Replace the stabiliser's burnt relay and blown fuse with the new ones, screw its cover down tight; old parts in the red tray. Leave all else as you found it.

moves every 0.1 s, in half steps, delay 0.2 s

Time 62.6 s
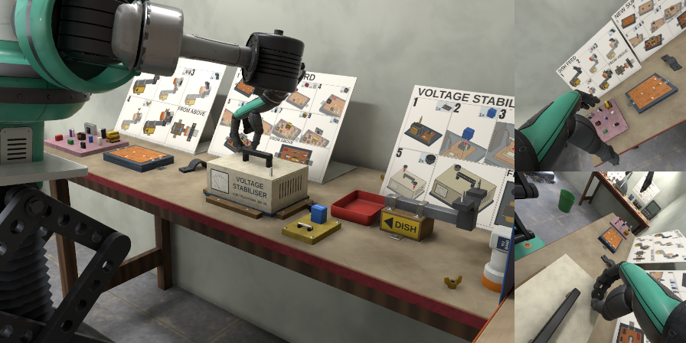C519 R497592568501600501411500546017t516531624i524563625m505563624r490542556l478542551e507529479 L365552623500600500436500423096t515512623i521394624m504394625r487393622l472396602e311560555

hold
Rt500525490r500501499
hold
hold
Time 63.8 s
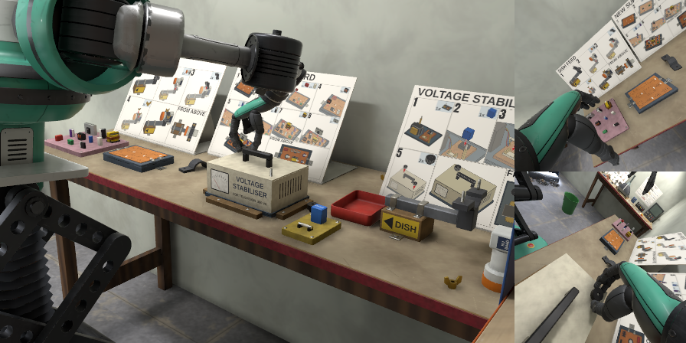C519 R497592568501600499418501557022t515528624i524565625m505565624r490543556l478542551e508528477 L365552623500600500436500423096t515512623i521394624m504394625r487393622l472396602e311560555

R497498500503580500500m501503501r500498506l500499504
R499502498501576502500t500499500
R500498500501574502500l501498505
R500498500500574500500r500500502l501498503
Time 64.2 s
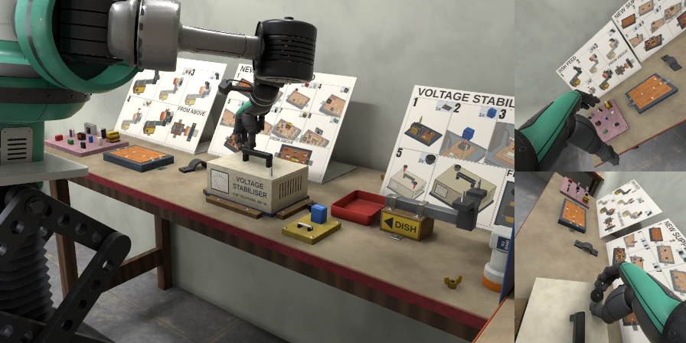C519 R497592568501600499469501595031t515523624i524570625m505569625r490540559l478541554e513522466 L365552623500600500436500423096t515512623i521394624m504394625r487393622l472396602e311560555

R501498502502582499500r500500502l501499503
R501498502502594499500r500500502l500500502
R501498502503606500500r500500502
R500498503500614500500r500500502e477524568
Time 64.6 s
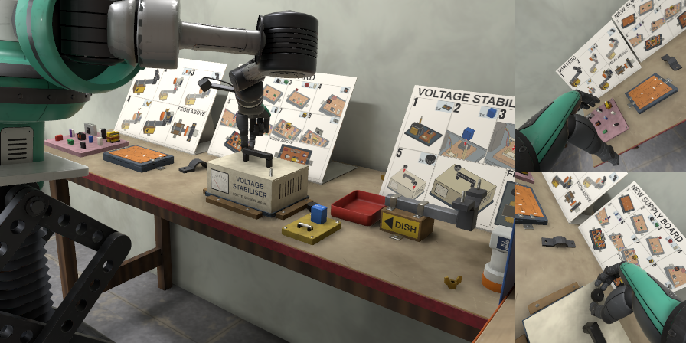C519 R496592568500600499521501598031t516524624i524570625m506570625r490540563l479539558e513520465 L365552623500600500436500423096t515512623i521394624m504394625r487393622l472396602e311560555

R500500503500618500500
R500500500498618501500r500500501e457522592
R499502498498618501500
R499500498497618500500
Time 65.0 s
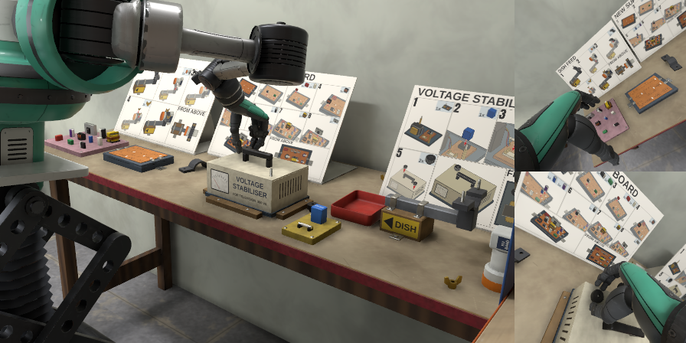C519 R497592568499600501583500555031t516524624i524570625m506570625r490540565l478539560e509526477 L365552623500600500436500423096t515512623i521394624m504394625r487393622l472396602e311560555

R498502497496618501500e434528586
R497502495497618502500e433508582
R498500497497606502500e439492570
R496498498497584502500
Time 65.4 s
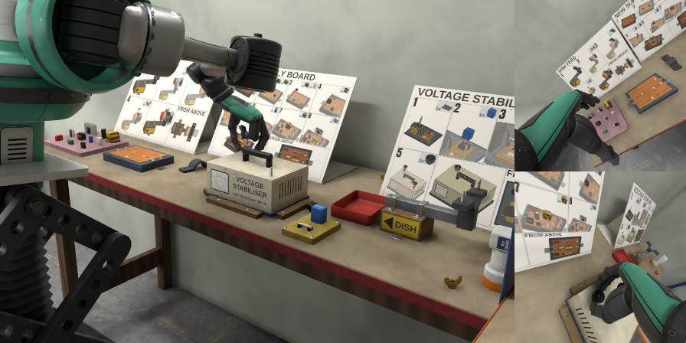C519 R497592568500600502597500476031t516524624i524570625m506570625r490540566l478539560e498531494 L365552623500600500436500423096t515512623i521394624m504394625r487393622l472396602e311560555

R498500497498554501500
R498500497498524501500
hold
R500500500500500500500
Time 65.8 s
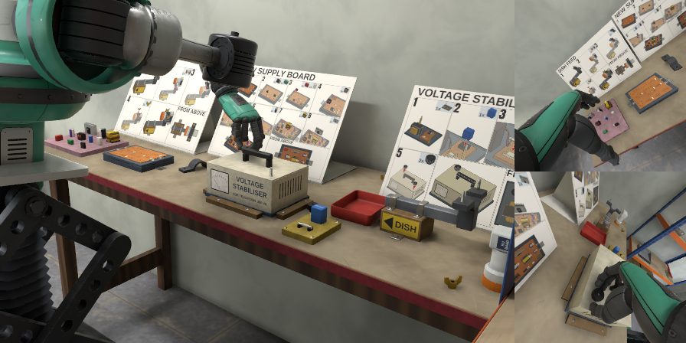C519 R496592568500600501566500425031t516524624i524570625m506570625r490540566l478539560e488531504 L365552623500600500436500423096t515512623i521394624m504394625r487393622l472396602e311560555

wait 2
R500498500500498500500t499504500i500497500m500495500
R500498500500496500500
R500498500500492500500t500504500i500497500m500495500
R500498500500488500500t500504500i500497500m500495500
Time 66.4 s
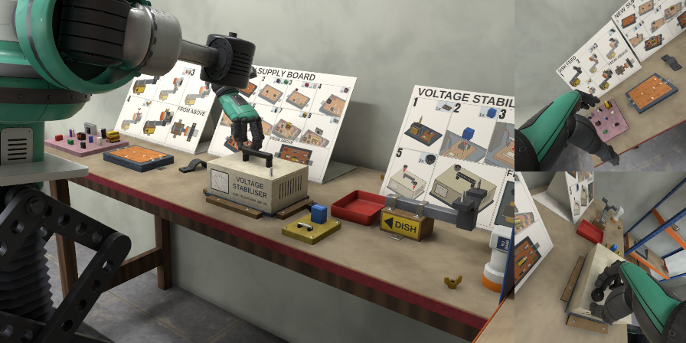C519 R496592568500600500565500424030t515524624i524570625m506569625r490540566l478539560e487531505 L365552623500600500436500423096t515512623i521394624m504394625r487393622l472396602e311560555

R502498499500478500500i500497501m500497500
R501498502500462500500t500501500i500497500m500500499
R501498502500430500500t500499500i500496500e542480465
R501498502502402499500i500494500
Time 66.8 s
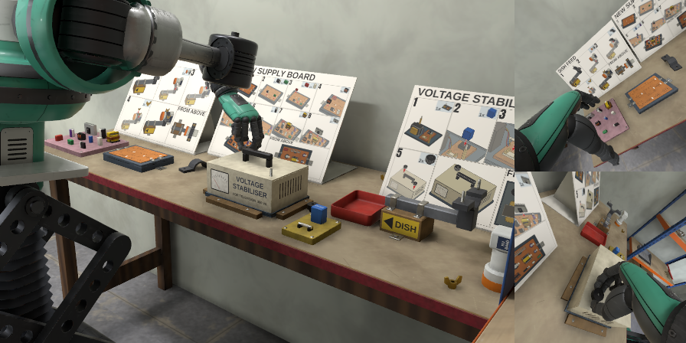C519 R497592568500600500571500430022t515528624i524566625m506564626r490540566l478539560e489531504 L365552623500600500436500423096t515512623i521394624m504394625r487393622l472396602e311560555

R500500497500386497500
R498500497499384498500i499495500e563470423
R499500498499382498500t500505499i499498499m500499500
R499500498500382500500t500511497i499496498m500496499r500500498l501500498e552470411
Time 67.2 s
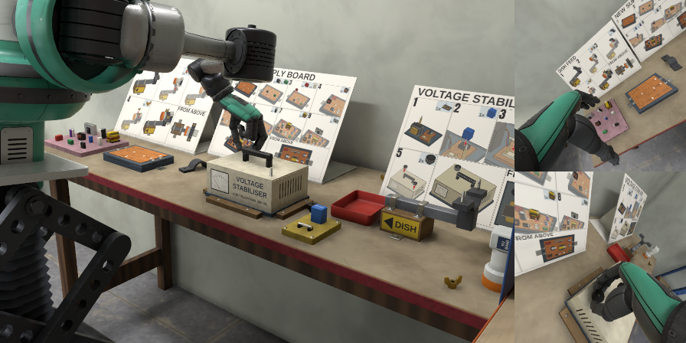C519 R497592568500600500599500484021t515527625i524561626m506565625r490540566l478539560e499527494 L365552623500600500436500423096t515512623i521394624m504394625r487393622l472396602e311560555

R499500498500382500500t501516496i499494497m500494498r500500497
R502500499500384500500t500515496i499493497l501500497
R502500499500390500500i498492497r500500497e523482432
R502500499498398501500i498492498r500500497l501500498e515466455
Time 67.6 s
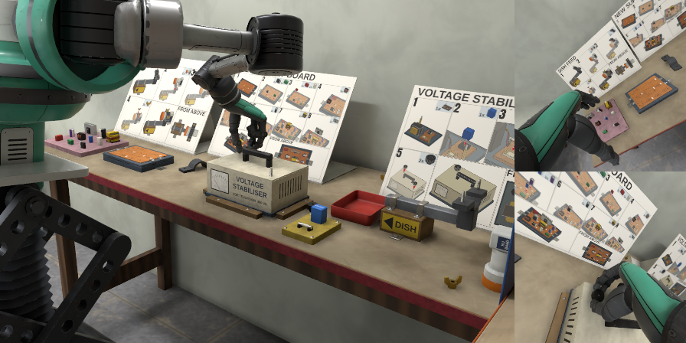C519 R496592568501600499578500563019t516529624i524561625m506564625r490540564l479539558e510521477 L365552623500600500436500423096t515512623i521394624m504394625r487393622l472396602e311560555

R503500500500410503500l500500498
R503500500501422502500t500513497m500494498r500500497l500500498
R504500499501430502500
R506500501501432502500r500501497l500501498
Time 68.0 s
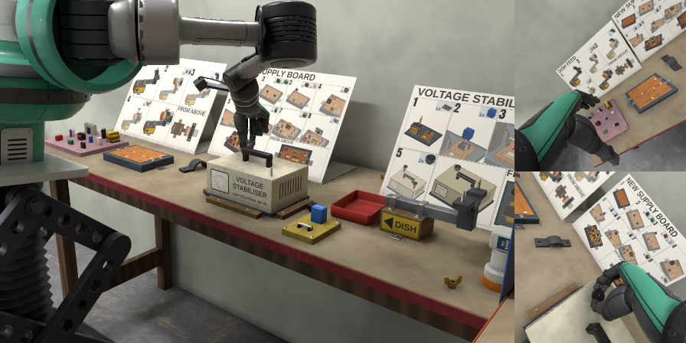C519 R496592568501600499516501599018t516530624i524561625m506564625r490540561l479539555e513516467 L365552623500600500436500423096t515512623i521394624m504394625r487393622l472396602e311560555

R504500502498432501500
R504500502500430500500e492556516
R504500502500426503500t499513496r499501498l500501498e485570523
R504502502500412503500
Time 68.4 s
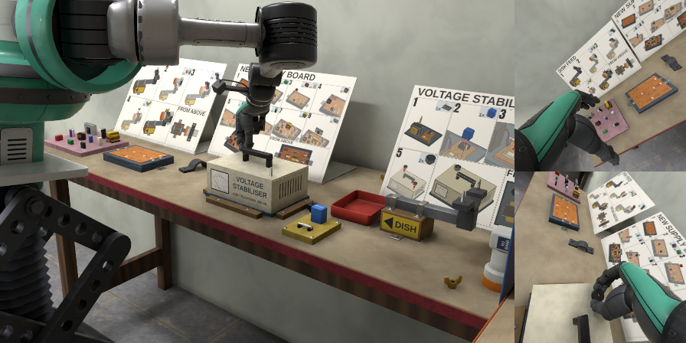C519 R496592568501600500467501594018t516530624i524562626m507564625r490541558l479540553e513518467 L365552623500600500436500423096t515512623i521394624m504394625r487393622l472396602e311560555

R504502502500400503500
R501500502500406503500r500502499l500501499
R501500502498426501500
R500500503498456501500
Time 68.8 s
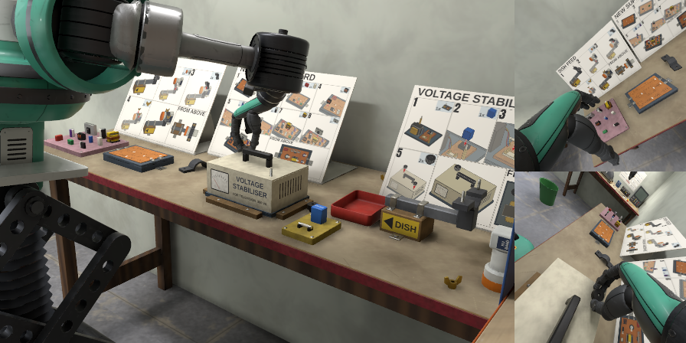C519 R496592568501600501419501558018t516530624i524562626m507564625r490542556l478541551e509528476 L365552623500600500436500423096t515512623i521394624m504394625r487393622l472396602e311560555

hold
hold
hold
R501500502498504501500t498511497i499493498m499496499
